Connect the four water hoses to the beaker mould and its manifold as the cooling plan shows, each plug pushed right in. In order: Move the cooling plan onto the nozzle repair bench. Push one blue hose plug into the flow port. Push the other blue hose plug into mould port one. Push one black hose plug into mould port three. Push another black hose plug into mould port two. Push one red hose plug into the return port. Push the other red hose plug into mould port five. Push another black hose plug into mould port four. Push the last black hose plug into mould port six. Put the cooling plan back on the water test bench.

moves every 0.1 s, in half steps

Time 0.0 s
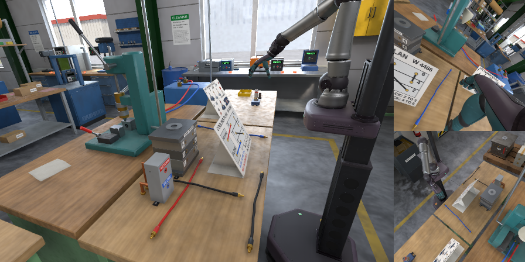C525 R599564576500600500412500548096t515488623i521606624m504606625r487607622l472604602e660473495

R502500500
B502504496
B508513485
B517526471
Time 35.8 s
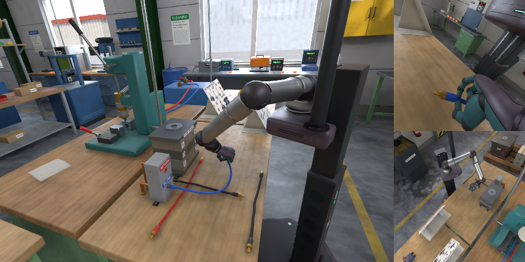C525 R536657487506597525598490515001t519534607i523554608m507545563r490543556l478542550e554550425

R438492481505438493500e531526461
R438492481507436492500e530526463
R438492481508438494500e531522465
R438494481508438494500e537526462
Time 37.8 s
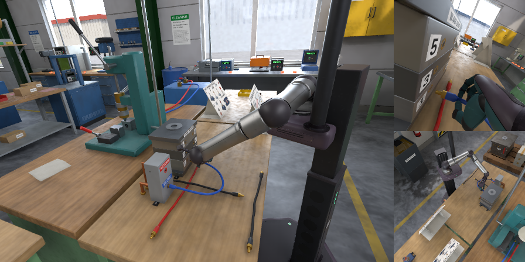C525 R502654481486592535544474586001t518534607i520554608m507545563r490543556l478542550e566562412

R494498506500516504500
R492498506
R489498506501506502500
R489498506
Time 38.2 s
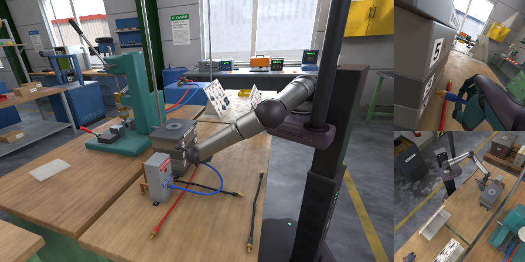C525 R500654482487592536551475582001t518534607i520554608m507545563r490543556l478542550e563563415

R489498506
R491498505
R493498504
R495498503
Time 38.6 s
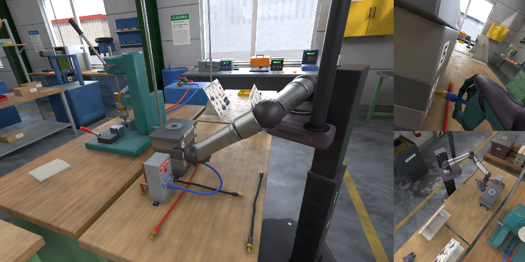C525 R499654483487592537551474582001t518534607i520554608m507545563r490543556l478542550e562564416

Rt501514492i502486491
Rt501517491i502484490
Rt501519489i503482488
Rt502521487i504481486
Rt502523486i504479485
R503500501t503523485i505478484
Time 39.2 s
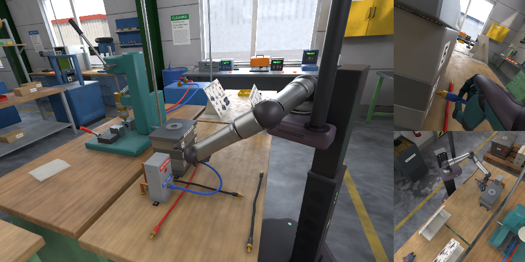C525 R498654483487592537551474582000t518534606i519554608m507545563r490543556l478542550e562564416

R510500497
R513498495
R510496493
Rt502520488i504482487
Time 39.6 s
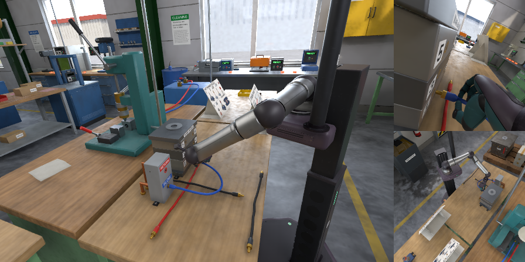C525 R499654482487592537551475582000t518534607i519554608m507545563r490543556l478542550e563564415

R501496497t501515492i503485491m500500499r499501499l500501499
R498498501t500512494i502488494
R495498503
R493498504i502488493l500499501
